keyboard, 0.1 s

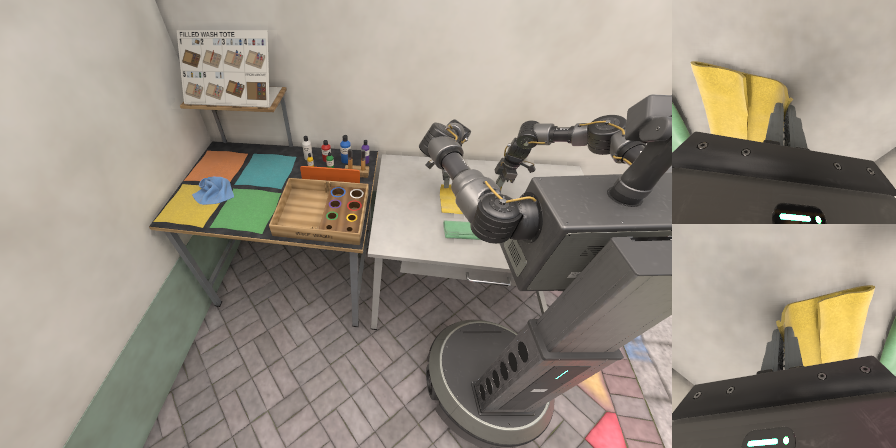R 674 1019 1106, -12 99 1, -14 -1 -99, 4. L 452 1020 1135, 12 99 -3, 14 1 99, 4. Base. Camera 1855, -4 74 67, 100 6 0

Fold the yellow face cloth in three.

R> r3 s5 i1 x2 L> a1 r4 s5 i1 x2
